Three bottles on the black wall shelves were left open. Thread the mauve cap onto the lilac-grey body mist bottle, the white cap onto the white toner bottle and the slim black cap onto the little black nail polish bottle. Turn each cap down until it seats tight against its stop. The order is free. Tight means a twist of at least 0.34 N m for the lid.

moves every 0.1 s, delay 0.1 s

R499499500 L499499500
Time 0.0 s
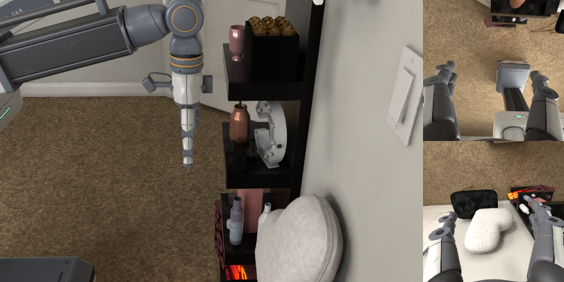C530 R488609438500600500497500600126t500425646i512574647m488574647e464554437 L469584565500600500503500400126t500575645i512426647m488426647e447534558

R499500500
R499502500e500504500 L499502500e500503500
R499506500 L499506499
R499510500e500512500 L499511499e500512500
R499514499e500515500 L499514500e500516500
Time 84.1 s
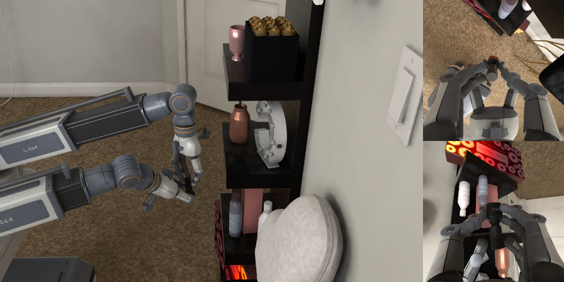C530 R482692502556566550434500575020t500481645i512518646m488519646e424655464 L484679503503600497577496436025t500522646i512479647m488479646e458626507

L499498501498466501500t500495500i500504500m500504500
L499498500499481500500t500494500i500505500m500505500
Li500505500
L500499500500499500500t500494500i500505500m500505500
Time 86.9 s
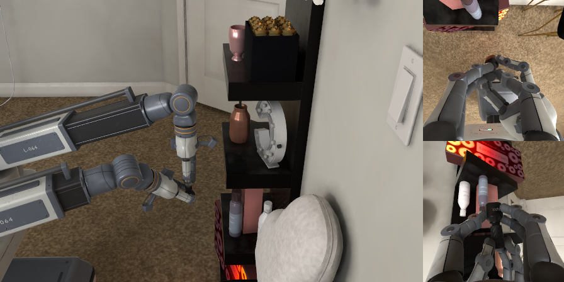C530 R482692502556566550434500575020t500481645i512518646m488519646e424655464 L483679502503600497468498405006t500510645i512492645m488484647e458626507

L497499499501560498500
L496499500501560498500
L497499500501560498500
L497499501501560498500
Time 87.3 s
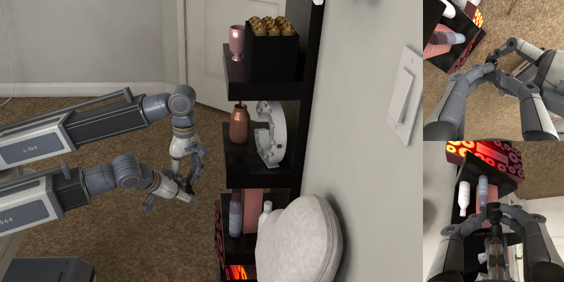C530 R482691502556566550434500575020t500481645i512518646m488519646e424655464 L483679502503600497409501459004t500510645i512495645m488483647e457627507

L497499501501560498500
L497499501501560498500i500508496m500525489
L498499501501559498500
L498499502501559498500
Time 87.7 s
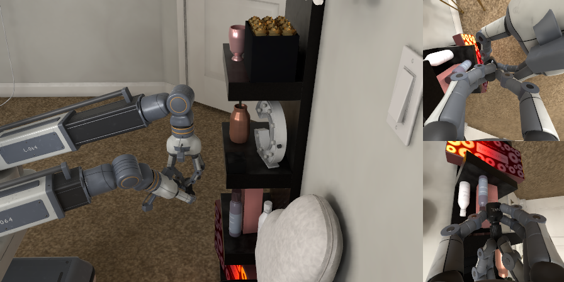C530 R482692502556566550434500575020t500481645i512518646m488519646e424655463 L482679503503600496404504529003t500510645i512496644m488483647e456627507

L499499502502560498500
L499498502502560499500
L500499502502557499500
L500499502501552499500i500506497m500526488
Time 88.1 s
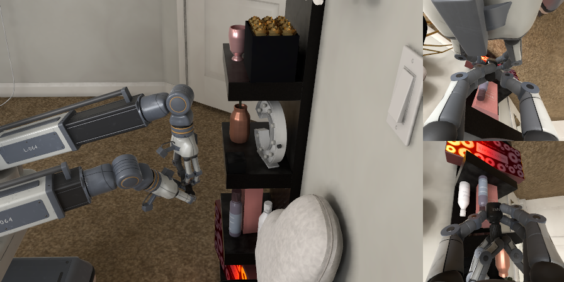C530 R482691502556566550434499575020t500481645i512518646m488519646e424655463 L482679504503600497455504589003t500510645i512496644m488483647e456627508

L500499501501545499500
L500498501501538499500
L500498501501533499500
L500499501501530499500
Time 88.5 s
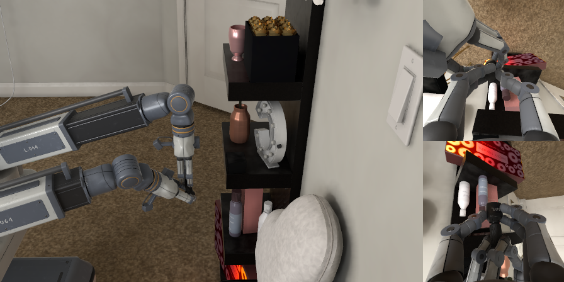C530 R482691502556566550434499575020t500481645i512518646m488519646e424655463 L482679504503600496514503599003t500510645i512496644m488483647e456627509

L500499500501530499500m500524489
L500499500501530499500
L501498500501530499500
L501498500501530499500
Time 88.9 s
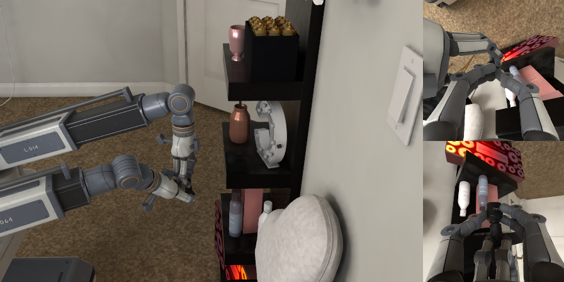C530 R482691502556566550434500575020t500481645i512518646m488519646e424655464 L483679504503600496552502585003t500509645i512496644m488483647e457627509

L500498500501526500500
L500499500501519500500
L500499500501513500500i500504498
L500498499500511499500t500479488i500500501m500527488
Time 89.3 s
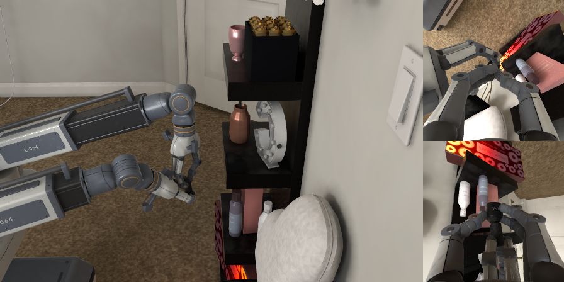C530 R482692502556566550434500575020t500481645i512518646m488519646e424655464 L483680504503600496570501571001t500508644i512499643m488481647e457627509

L499498499500510499500m500526489
L500498500500510500500
L500499500501508500500
hold
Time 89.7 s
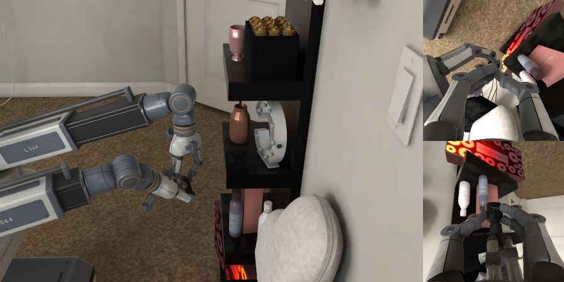C530 R482692502556566550434500575020t500481645i512518646m488519646e424655464 L483680504503600496579500562001t500507644i512498644m488481647e458627509

hold
L499498500500501500500
hold
Lt500482489i500499500m500527487
hold
L501499501
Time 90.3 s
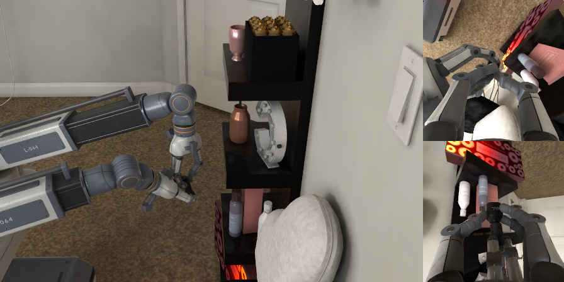C530 R482691502557566550434500575020t500481645i512518646m488519646e424655464 L483679504503600497579500561000t500507644i512499643m488480647e457627509

L502499502
L503498503
L503498502t500487493i500499501m500522491
Lt500495498m500508498
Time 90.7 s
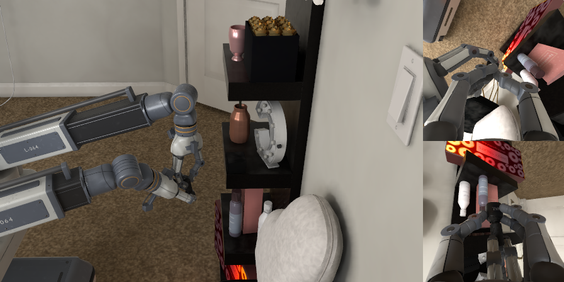C530 R482691502556566550434500575019t500482645i512518646m488519646e424655464 L484679505503600496579500561000t500506643i512499643m488480647e459627509

R499499499 L499499501t500501500i500499500m500499500
L498499500t500502500i500497500m500498500
Rt500522490 L497498499500498500500t500503500i500496500m500498500
L497498498500490500500t500504500i500494501m500497500
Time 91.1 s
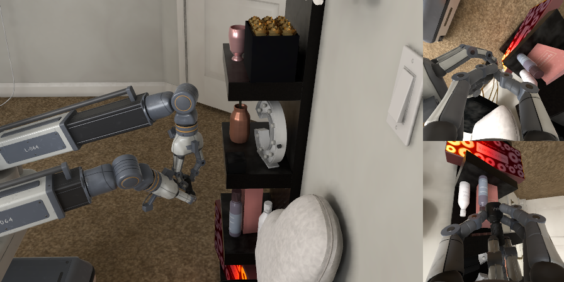C530 R482692502556566550434500575019t500482645i512518646m488519646e424655464 L484680505503600496579500561003t500508644i512499642m488477648e458627509

L496499497500480501500t500510501i500483503m500495499
L497499497499474501500t500510501i500479504
L497499497499474501500t500508501i500476504m500498498
L498499498499483500500t500505500i500478504
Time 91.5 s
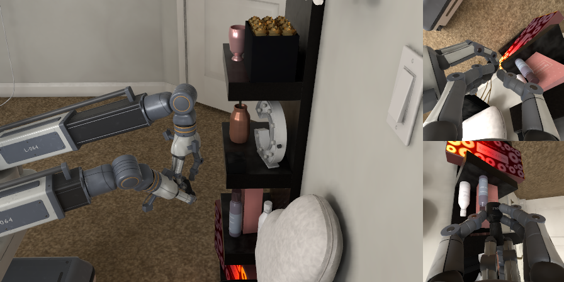C530 R482692501556566550434500575019t500481645i512517646m488518645e424655463 L483679504503600496560501580021t500517645i512487644m488472647e457627509

L499499499500493500500t500503500i500489502m500503499
Li500502501m500505501
Lt500501501i500508500m500507501
L499498500500500500500
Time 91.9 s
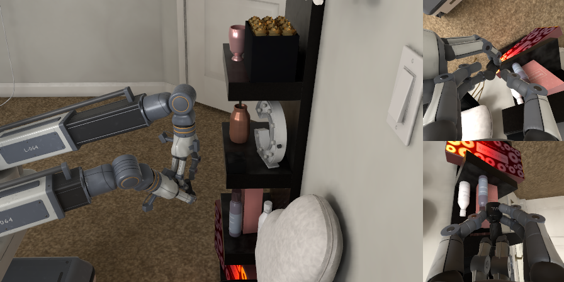C530 R482692502556566550434500575019t500481645i512517646m488518645e424655463 L483680504503600496551502586030t500521645i512473647m488475647e457627508

Lm500504500
L499498499t500498499
L498499498t500494499i500504499m500504499
L497499498t500495500i500505500m500506500
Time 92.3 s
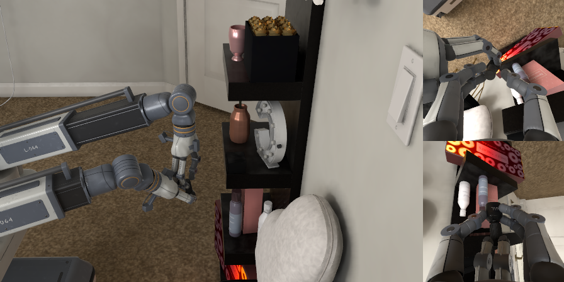C530 R482692502556566550434500575019t500481645i512517646m488518645e424655463 L483679504503600496551502586024t500521645i512480647m488480647e457627508

Li500505500
Lt500496500i500504500m500505500
Lt500495500i500505500m500501500
Lt500499500i500505500
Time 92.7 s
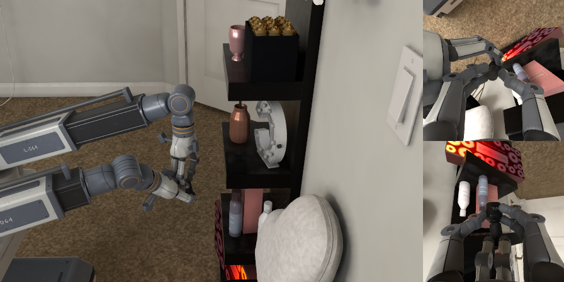C530 R482692502556566550434500575019t500481645i512517646m488518645e424655464 L482679503503600496551502586014t500516645i512485647m488484647e457627508

Lt500501500i500505500
Li500505500
Li500505500
Li500506500
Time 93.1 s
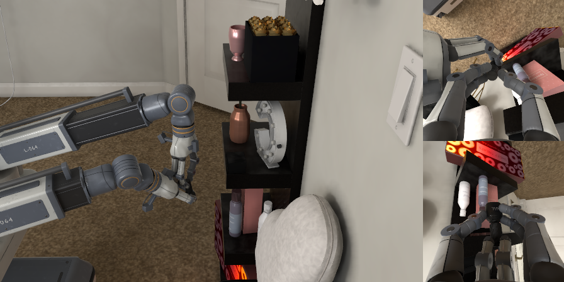C530 R482692502556566550434500575019t500481645i512517646m488518645e424655464 L482679503503600496551502586013t500517646i512490647m488484647e457627508

Li500506500
Lt500492497i500506497m500507498
Lt500487495i500508495m500510496
hold
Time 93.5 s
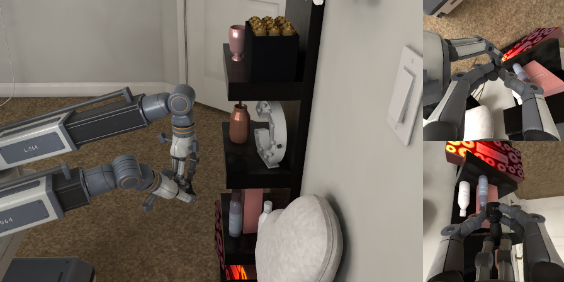C530 R482692502556566550434500575019t500481645i512517646m488518645e424655464 L482680503503600496551502586008t500515645i512494646m488485647e457627508

Lt500487495i500508496m500511496
Lt500485493i500508496m500514494
Lt500485493i500508496m500516494
Lt500484493
Rm500482493 Lt500488495i500506497m500513495
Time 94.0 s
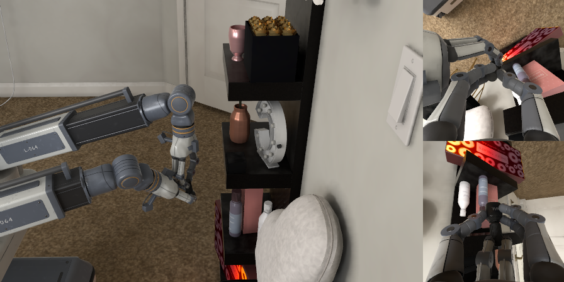C530 R482692502556566550434500575019t500481645i512517646m488518645e424655463 L482680503503600496551502586006t500513645i512496645m488484647e457627508

Lt500496499i500502500m500504499
Lt500501500i500499500m500499500
Lt500502500i500497500m500498500
Lt500503500i500497500m500497500
Lt500504500i500496500m500497500
hold
Lt500501500i500496500
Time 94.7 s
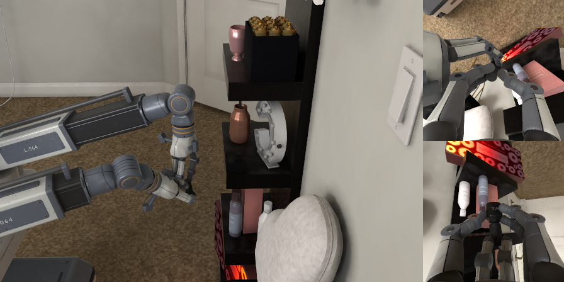C530 R482692502556566550434500575019t500481645i512517646m488518645e424655463 L482679504503600496551502586014t500518645i512493645m488480647e456627508

Lm500501499
hold
Li500498500
L500499499m500501500
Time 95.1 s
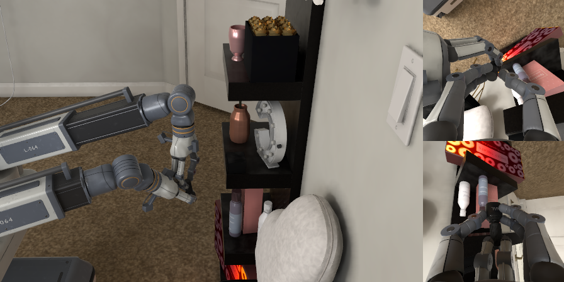C530 R482692502556566550434500575019t500481645i512517646m488518645e424655463 L482679503503600496551502586015t500518645i512490645m488481646e457627508

L501499499t500497500i500496501m500503500
Lt500496501i500496502m500504501
Lt500496500m500504500
Lt500501500m500505500
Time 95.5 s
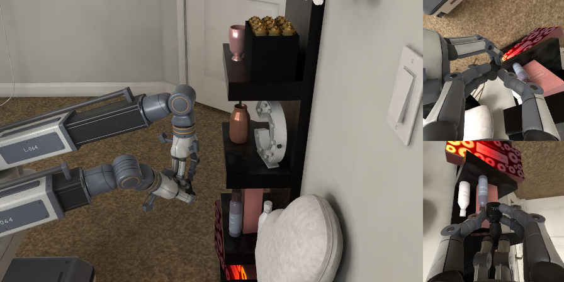C530 R482692502556566550434500575019t500481645i512517646m488518645e424655463 L483680503503600496551502586013t500515646i512486646m488484647e457627508

Lt500495498i500503499m500504498
Lt500486494i500510496m500510496
Lt500480491i500514494m500513494
Lt500485493i500510496m500511496
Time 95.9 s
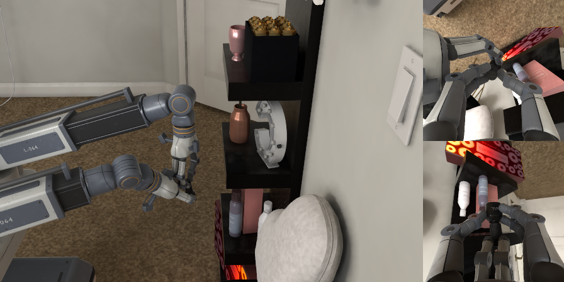C530 R482692502556566550434500575019t500481645i512517646m488518645e424655463 L483680503503600496551502586008t500512645i512489646m488485646e457627508

Lt500484493i500511496m500513495
Lm500514495
Lt500483492i500511495m500514494
hold
Li500512495m500515494
Li500511495
L500498500500505500500
L500498500500514499500
L500498499501522499500
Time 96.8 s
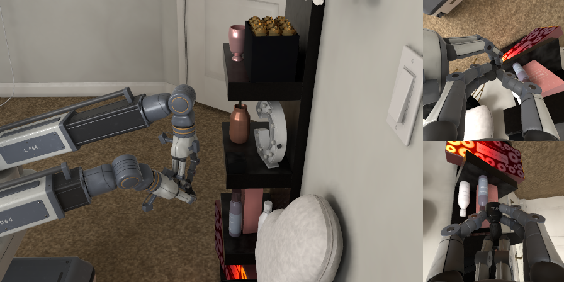C530 R482692502556566550434500575019t500481645i512517646m488518645e424655463 L483680503503600496558501582008t500512645i512489646m488486646e457627508

L500498499501525499500
L500498499501525499500t500480490i500515494m500516493
L499499500500524499500t500478488i500517492m500518492
L499499499500524499500
